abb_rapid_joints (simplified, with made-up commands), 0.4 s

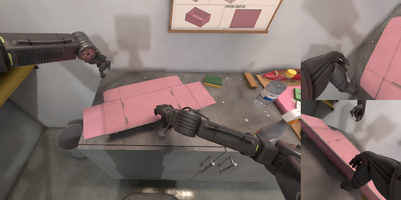R joints 38 38 -68 125 15 -70 51, 440 -33 858, 14 8 -99, 88 45 16, 52, tips 12 6 105, 18 71 105, 4 70 105, -10 71 102, -23 70 92. L joints 106 40 -123 85 80 -44 47, 631 220 949, -9 1 -100, -99 9 9, 25, tips 13 -13 90, 13 -66 91, 5 -36 63, -8 -33 56, -18 -33 50. Torso joints 717. Base. Head 2 51. Camera 130 3 1381, 62 2 -78, 3 -100 0
T_ROB_R: MoveAbsJ [38.3,37.8,-67.6,125.4,15.4,-69.6,51.3], v10, fine, tool0;
T_ROB_R: g_MoveTo 52.3;
T_ROB_R: Set_thumb [12.4,5.8,104.7];
T_ROB_R: Set_index [17.6,71.2,105.4];
T_ROB_R: Set_middle [3.5,70.3,105.3];
T_ROB_R: Set_ring [-10.3,71.0,102.2];
T_ROB_R: Set_little [-23.0,69.6,91.9];
T_ROB_L: MoveAbsJ [106.0,40.1,-122.9,84.9,80.4,-44.4,47.2], v10, fine, tool0;
T_ROB_L: g_MoveTo 25.0;
T_ROB_L: Set_thumb [13.3,-13.4,90.0];
T_ROB_L: Set_index [13.2,-65.6,91.2];
T_ROB_L: Set_middle [4.9,-36.5,62.6];
T_ROB_L: Set_ring [-8.5,-33.4,55.9];
T_ROB_L: Set_little [-18.3,-33.1,50.1];
Set_torso [717.0];
Set_base [0.0,0.0,0.0];
Set_head [1.6,51.2];

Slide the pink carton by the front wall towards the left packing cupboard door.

T_ROB_R: g_MoveTo 39.1;
T_ROB_R: Set_thumb [12.4,12.1,104.7];
T_ROB_R: Set_index [17.8,63.0,105.4];
T_ROB_R: Set_middle [3.5,62.2,105.3];
T_ROB_R: Set_ring [-10.3,62.9,102.3];
T_ROB_R: Set_little [-23.0,63.8,91.7];
T_ROB_L: g_MoveTo 25.2;
T_ROB_L: Set_thumb [13.1,-13.4,90.0];
T_ROB_L: Set_index [13.1,-65.1,91.4];
T_ROB_L: Set_middle [4.9,-36.5,62.5];
T_ROB_L: Set_ring [-8.5,-33.5,55.7];
T_ROB_L: Set_little [-18.2,-33.1,50.1];
Set_base [-0.1,0.0,0.0];
